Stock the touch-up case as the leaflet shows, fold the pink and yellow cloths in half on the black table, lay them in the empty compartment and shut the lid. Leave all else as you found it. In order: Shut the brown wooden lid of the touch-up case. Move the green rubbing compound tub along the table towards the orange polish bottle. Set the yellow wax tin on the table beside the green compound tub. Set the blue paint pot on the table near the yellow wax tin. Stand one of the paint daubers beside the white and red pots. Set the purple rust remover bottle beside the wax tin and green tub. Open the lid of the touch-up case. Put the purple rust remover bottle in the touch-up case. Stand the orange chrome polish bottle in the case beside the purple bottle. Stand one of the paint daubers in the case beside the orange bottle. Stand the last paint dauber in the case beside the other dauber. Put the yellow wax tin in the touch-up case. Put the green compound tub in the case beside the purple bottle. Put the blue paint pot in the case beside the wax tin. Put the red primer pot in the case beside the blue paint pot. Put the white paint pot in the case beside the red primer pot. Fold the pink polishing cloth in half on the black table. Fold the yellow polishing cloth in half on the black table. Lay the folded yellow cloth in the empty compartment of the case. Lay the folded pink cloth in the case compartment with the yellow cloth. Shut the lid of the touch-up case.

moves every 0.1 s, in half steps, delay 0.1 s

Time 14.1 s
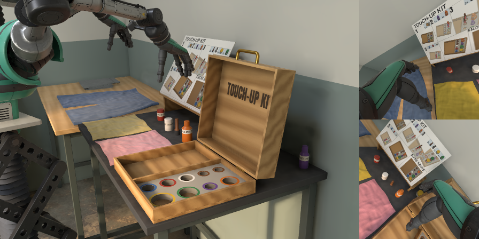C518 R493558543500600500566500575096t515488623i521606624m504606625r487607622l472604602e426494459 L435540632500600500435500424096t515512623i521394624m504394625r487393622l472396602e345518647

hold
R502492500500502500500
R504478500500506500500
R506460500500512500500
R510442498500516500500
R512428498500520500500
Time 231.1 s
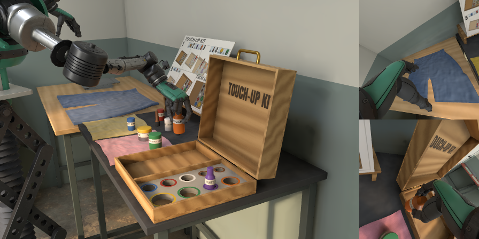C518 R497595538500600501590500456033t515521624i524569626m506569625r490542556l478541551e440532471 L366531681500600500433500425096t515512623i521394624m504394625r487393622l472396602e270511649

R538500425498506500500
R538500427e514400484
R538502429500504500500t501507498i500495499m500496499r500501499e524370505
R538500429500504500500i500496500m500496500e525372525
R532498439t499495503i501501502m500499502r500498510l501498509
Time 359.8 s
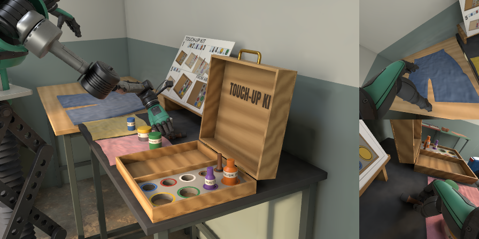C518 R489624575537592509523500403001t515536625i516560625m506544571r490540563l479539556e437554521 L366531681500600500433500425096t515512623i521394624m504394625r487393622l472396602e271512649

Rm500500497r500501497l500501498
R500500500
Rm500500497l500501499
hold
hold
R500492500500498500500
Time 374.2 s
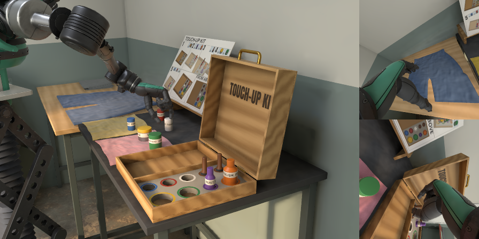C518 R484591533531584456591486538017t515524625i515569625m507544574r490540566l478539560e444514468 L366531681500600500433500425096t515512623i521394624m504394625r487393622l472396602e271512649

R468508563526516513500e509538530
R468506563524516511500e509540532
R468508563526516511500
R466510563526516513500
R468510563526516513500
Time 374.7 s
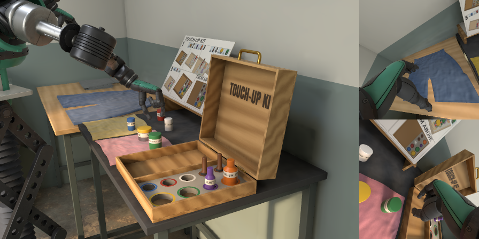C518 R475594550516595472597489521017t515524625i515569625m507544574r490540566l478539560e446525475 L366531681499600500433500425096t515512623i521394624m504394625r487393622l472396602e271512649

R468514563526516513500
R470518563524514511500
R468524563520512509500
R470528559516510506500
R474530551514508506500
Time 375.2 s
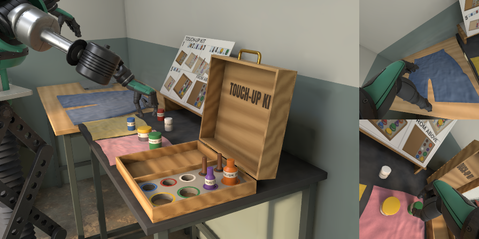C518 R466598567504600492600497506017t515524625i515569625m507544574r490540566l478539560e446537485 L366531681500600500433500425096t515512623i521394624m504394625r487393622l472396602e271512649

R481526539512506504500
R487518528508506504500
R494508516
R498502506
R498500500502500500500
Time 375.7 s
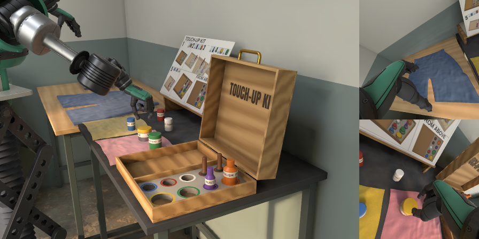C518 R461604577499600500600501500017t515524625i515569625m507544574r490540566l478539560e444544492 L366531681500600500433500425096t515512623i521394624m504394625r487393622l472396602e271512649

hold
hold
Rt500499500i500502500m500500501
Rt499491501i500511502m499500512r500499505l501500501
Rt499479501i500523501m498509531r499502527l501498514
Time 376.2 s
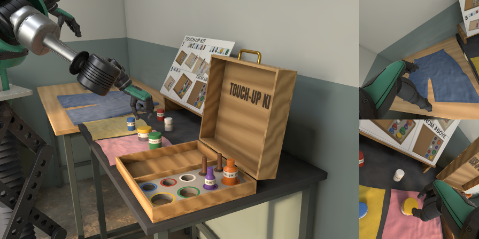C518 R461604577499600501600501500018t515524625i515571626m507544575r490540566l478539560e443544492 L366531681500600500433500425096t515512623i521394624m504394625r487393622l472396602e271512649

Rt500470499i503526500m496538546r497528550l499510538
Rt501473497i503520498m497559536r497561547l494543545
Ri506513497m500551516r499559525l492564525
Ri504507498m501524501r500533505
Rm501509499r500514498l499524494
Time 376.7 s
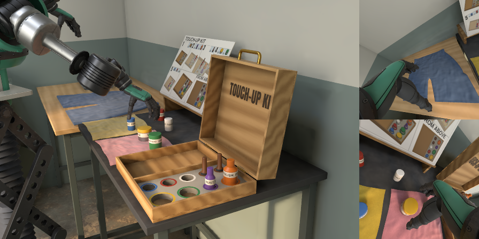C518 R461604577499600501600501500096t515489623i520602625m503602626r487597623l472589608e443544492 L366531681500600500433500425096t515512623i521394624m504394625r487393622l472396602e271512649

Rt500499500r500507499l500508496
Rr500505499l500504498
Rl500502499
hold
R500502500t500505501i500495500m500494500r500495500l500497502
R500506500t500511501i500489500m500488500r500489500l500492504
R500512500t500512501m500487500r500489500
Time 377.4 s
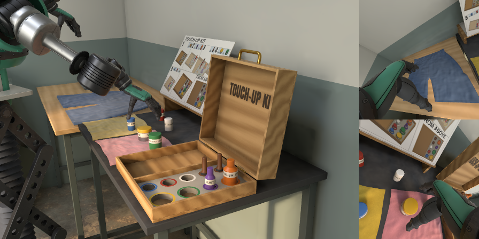C518 R461604577499600501600501500096t515489623i521602625m504605625r487605622l472603603e443544492 L366531681500600500433500425096t515512623i521394624m504394625r487393622l472396602e271512649

R500518500t500506500i500494498m500494500r500496500l501493503
R500524498t500504500i500499499m500496500r500496500
R500526498500500498500t500505500i500498500r500496500
R500528500t500502500i500500501
R500528500e498504506
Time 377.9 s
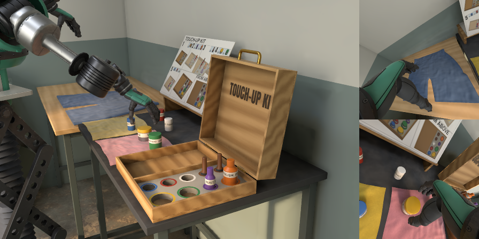C518 R461609577500600500600500500075t515502624i521591625m504592625r488593622l473594607e442546492 L366531681500600500433500425096t515512623i521394624m504394625r487393622l472396602e271512649

R500528498498500500500
R500522498
R498520498
R500512500
R500506500
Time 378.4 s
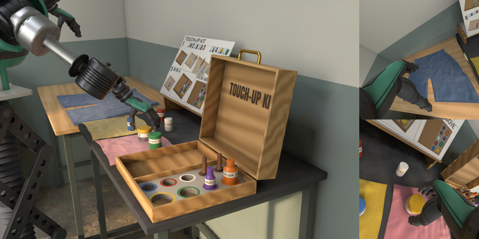C518 R461615577500600500600500501074t515502624i521591626m504592625r488592622l473594607e442547493 L366531681500600500433500425096t515512623i521394624m504394625r487393622l472396602e271512649

R500502500
hold
hold
hold
Rt500506500i500497499m500494500r500495500l500489502
Rt500512500i500491499m500489500r500489500l500485502
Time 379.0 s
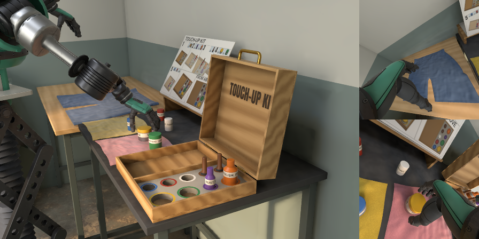C518 R461616577500600500600500501073t515503624i521591626m504591625r488592622l473593608e441548493 L366531681500600500433500425096t515512623i521394624m504394625r487393622l472396602e271512649

Rt500512500i500489500m500488500r500489500l500492501
Rt499505500m500493500
Rt500504500i500497500m500499500r500495500l500499500
Rt500511499i500496500m500499500l500497500
Rt501518497i500492499m500497499
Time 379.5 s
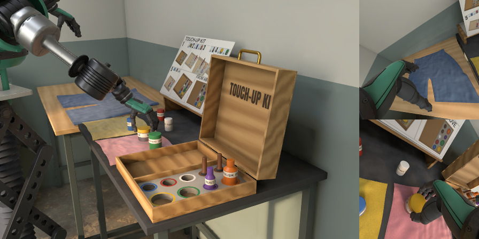C518 R461616577500600500600500501052t515514624i521581625m504580625r488578622l472581609e441548493 L366531681500600500433500425096t515512623i521394624m504394625r487393622l472396602e271512649

Rm500496499
Rt501517498i500488499m500492499r500497500l500497500
hold
Rr500497500
Rt501518497
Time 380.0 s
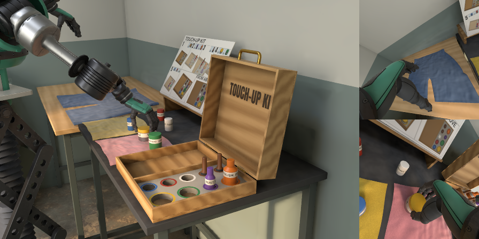C518 R461616577500600500600500501049t515516625i521580626m504580625r488574622l472576609e441548493 L366531681500600500433500425096t515512623i521394624m504394625r487393622l472396602e271512649

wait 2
R498490498
R494478498
R490464496
R486454492
R489454480
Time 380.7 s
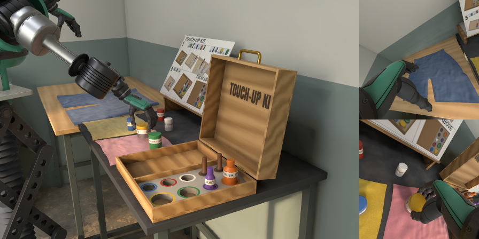C518 R460611576500600500600500501048t515516625i521580626m504580625r488574622l472576609e442547492 L366531681500600500433500425096t515512623i521394624m504394625r487393622l472396602e271512649

R491458470500502500500
R493468454500506500500
R496478440500510500500
R496486432500512500500
R498490430500512500500
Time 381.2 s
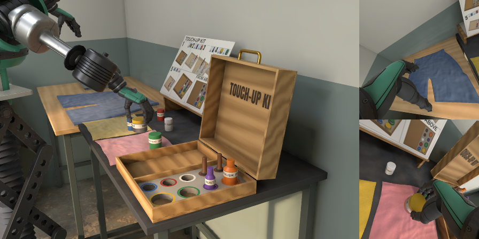C518 R458603565500600500600500496048t515516625i521580626m504580625r488574622l472576609e443540484 L366531681500600500433500425096t515512623i521394624m504394625r487393622l472396602e271512649

R500492430500510500500
R500492430500510500500
R500492432500512500500
R500492432500512500500
R502494432500510500500
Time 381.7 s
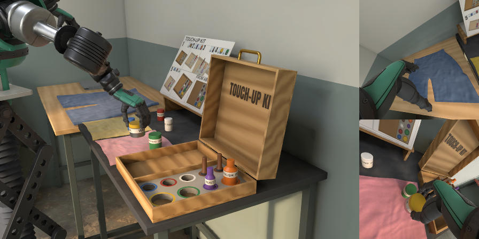C518 R458601547501600501599499485048t515516625i521580626m504580625r488574622l472576609e443526471 L366531681500600500433500425096t515512623i521394624m504394625r487393622l472396602e271512649

R506496432498510500500
R510498432498510502500
R512498432500510502500t502518497
R516498432500510500500
R520500433500510500500
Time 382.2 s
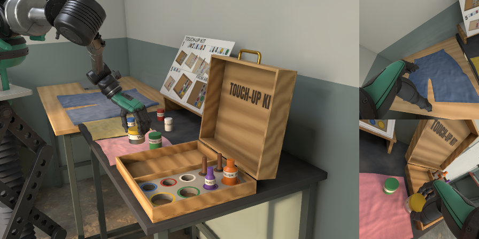C518 R460600529500600500597500476048t516516625i521580626m504580625r488574622l472576609e442506465 L366531681500600500433500425096t515512623i521394624m504394625r487393622l472396602e271512649

R520502433500510500500
R522500433500510500500
R522500433498510500500e484454494
R522500433498510500500e484458494
R520502435500510500500
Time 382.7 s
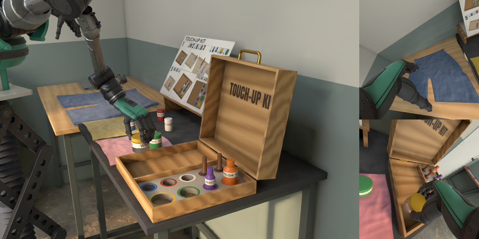C518 R465601512500600500595500468048t516516625i521580626m504580625r488574622l472576609e440490463 L366531681500600500433500425096t515512623i521394624m504394625r487393622l472396602e271512649

R520502435500510500500
R522502435500510500500
R522500433500510500500
R520500433500508500500
R520500435500508500500
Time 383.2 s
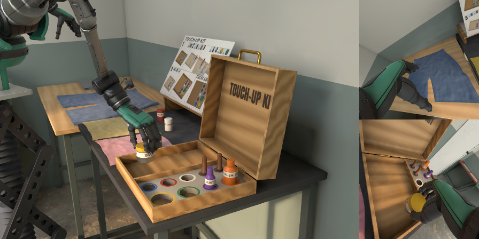C518 R471602494500600501591500460048t516516625i521580626m504580625r488574622l472576609e436481463 L366531681500600500433500425096t515512623i521394624m504394625r487393622l472396602e271511649

R522502433498510500500
R522502433498510500500
R524502435500508500500
R524500437500506500500
R524500435500508500500
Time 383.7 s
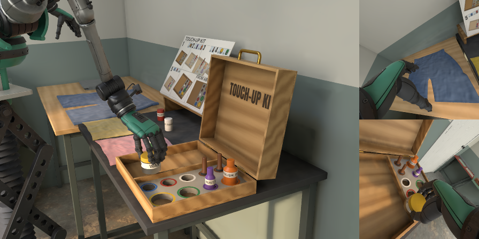C518 R476603477500600500588500453048t516516625i521580626m504580625r488574622l472576609e434477463 L366531681500600500433500425096t515512623i521394624m504394625r487393622l472396602e270511649

R524500433500508500500
R524502433500508500500
R524502433498508498500
R524506433498508498500e504508500
R524510435500508500500e508512502
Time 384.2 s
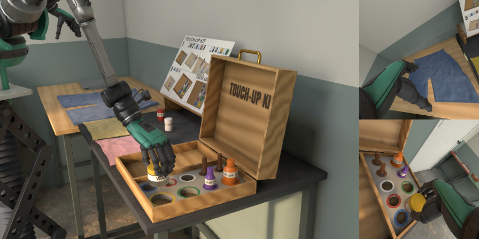C518 R483603460500600500585500447048t516516625i521580626m504580625r488574622l472576609e433476462 L366531681500600500433500425096t515512623i521394624m504394625r487393622l472396602e270511649

R515514454
R509518476500504500500
R502520492
R500516498
R498510502
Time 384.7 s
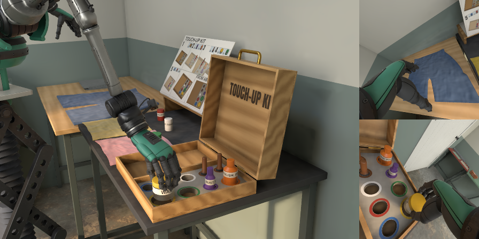C518 R486608452500600501583500444048t516516625i521580626m504580625r488574622l472576609e435481462 L366531681500600500433500425096t515512623i521394624m504394625r487393622l472396602e271512649

R500502500
hold
Ri498489498m501493498
hold
R496500500498500500500
R494502502
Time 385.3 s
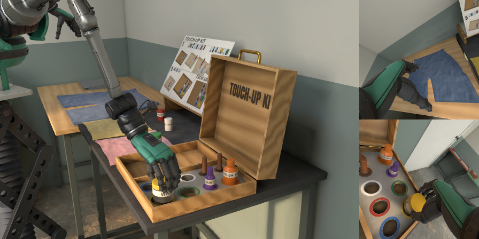C518 R485609452500600500583500444048t516516625i520580625m504579625r488574622l472576609e435482461 L366531681500600500433500425096t515512623i521394624m504394625r487393622l472396602e271512649

R494504502
R498508500
R500510500t500518497i500489499m501494499
R500510500
R500508500
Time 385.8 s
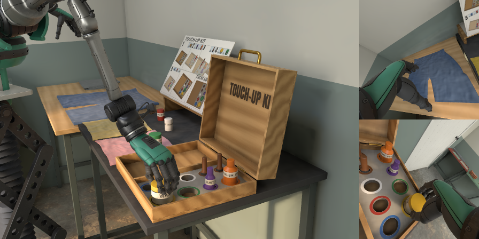C518 R485610452500600500583500444048t516516625i520580625m504579625r488574622l472576609e435483461 L366531681500600500433500425096t515512623i521394624m504394625r487393622l472396602e271512649

R500510500
R500498502
hold
R502494500
hold
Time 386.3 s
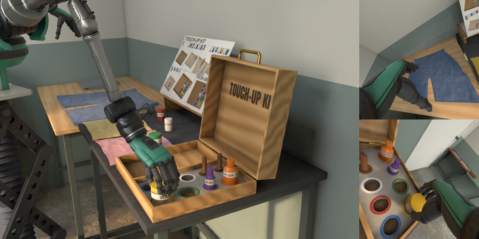C518 R485611452500600500583500444049t515516625i520580625m504580625r488574622l472576609e435484461 L366531681500600500433500425096t515512623i521394624m504394625r487393622l472396602e271512649

hold
hold
R500500500
R500504500
R500506500
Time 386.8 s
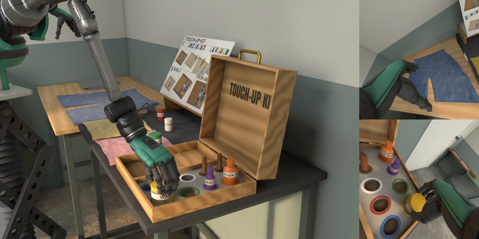C518 R485611452500600500583500444049t515516625i521580625m504580625r488574622l472576609e435484461 L366531681500600500433500425096t515512623i521394624m504394625r487393622l472396602e271512649

R498508500
R498508500
R500506500
R500506500
R500506500
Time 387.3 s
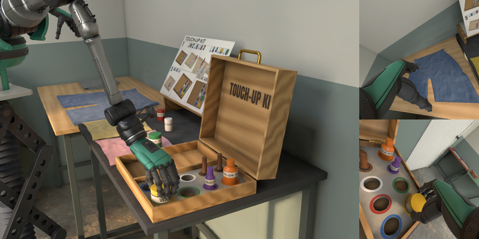C518 R484613452500600500583500444049t515516625i521580625m504580625r488574622l472576609e436486461 L366531681500600500433500425096t515512623i521394624m504394625r487393622l472396602e271512649

R500506500
R500506500
R500506500
R500498500
hold
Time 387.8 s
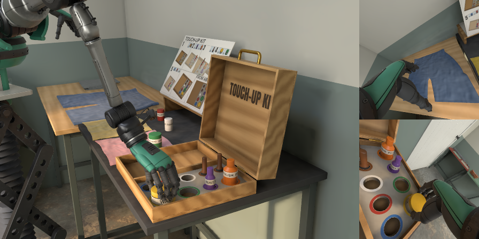C518 R485614452500600499583500444049t515516625i521580625m504580625r488574622l472576609e436487461 L366531681500600500433500425096t515512623i521394624m504394625r487393622l472396602e271511649

R500500500
hold
hold
hold
Rt502516497i500491499m500494499
Rt501507500i500496500m500498500
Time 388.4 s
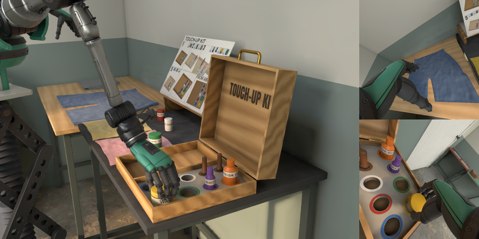C518 R484614452500600500583500444049t515516625i521580625m504580625r488574622l472576609e436487461 L366531681500600500433500425096t515512623i521394624m504394625r487393622l472396602e271512649

Rt500499500i500501500m500501500
Rr500501500l500501500
Rt499498500i500502500m500502500r500503500l500503500
Rt500498500i500502500m500502500r500504500l500504500
Rt500495500i500504500m500504500r500506500l500506500
Rt500492500i500506500m500506500r500512500l500510500
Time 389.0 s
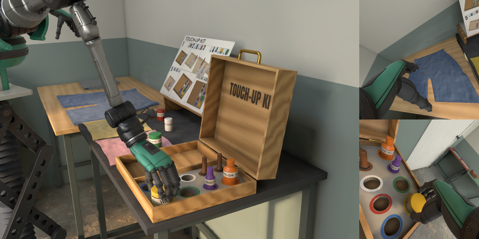C518 R484614452500600500583500444055t515513625i521583626m504583625r488577622l472580609e436487461 L366531681500600500433500425096t515512623i521394624m504394625r487393622l472396602e271512649

Rt500494500i500504500m500504500
hold
Rl500501500
R500500500
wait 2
R500488500
R500474502
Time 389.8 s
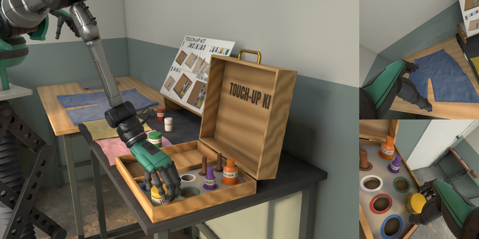C518 R485614452500600500583500444066t515506625i521588626m504587625r488588622l472589609e436487461 L366531681500600500433500425096t515512623i521394624m504394625r487393622l472396602e271512649

R500458504
R498452510
R495454528500494500500
R491464550500490500500
R490476570500488500500
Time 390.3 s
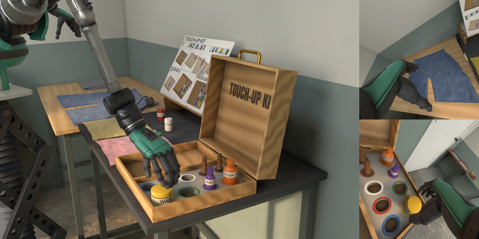C518 R484605454500600499583500445066t515506625i521588626m504587625r488588622l472589609e434478462 L366531681500600500433500425096t515512623i521394624m504394625r487393622l472396602e271512649

R488484580500486500500
R488490582500484502500
R488492582500486502500
R488492582500486500500
R488490582500486500500e510502508
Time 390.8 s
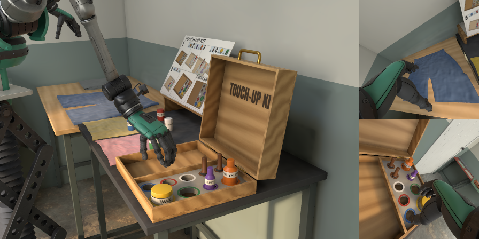C518 R481601474500600499590500455066t515506625i521588626m504587625r488588622l472589609e433475463 L366531681500600500433500425096t515512623i521394624m504394625r487393622l472396602e271512649

R490492582502484500500
R490494582502486500500
R492496582500486500500
R494496582500486500500
R494500582500486500500
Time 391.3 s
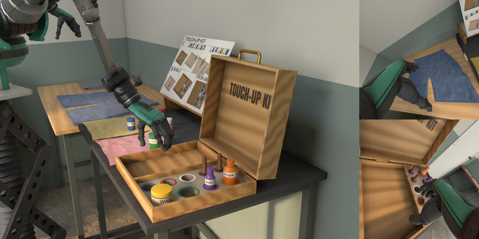C518 R479599495500600499594500467066t515506625i521588626m504587625r488588622l472589609e436478464 L366531681500600500433500425096t515512623i521394624m504394625r487393622l472396602e271511649

R494500584502486500500
R492500584502486500500
R494498582500486500500
R494500582500488500500
R494500582500488500500
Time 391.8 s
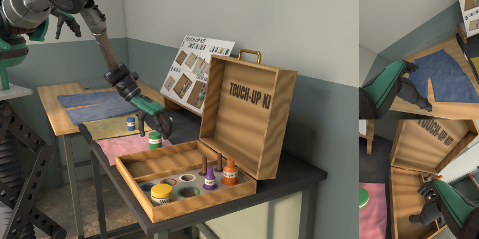C518 R477599517500600499598500479066t515506625i521588626m504587625r488588622l472589609e440489464 L366531681500600500433500425096t515512623i521394624m504394625r487393622l472396602e271511649

R494500584502486500500
R493502586502486500500
R494506584500486500500
R492512578500486500500
R492514568500486500500
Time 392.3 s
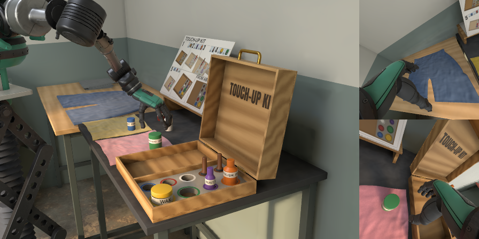C518 R475599539500600500600500491066t515506625i521588626m504587625r488588622l472589609e443510466 L366531681500600500433500425096t515512623i521394624m504394625r487393622l472396602e271511649

R492516558502488500500
R495512542502492498500
R497508528500494498500
R498504514
hold
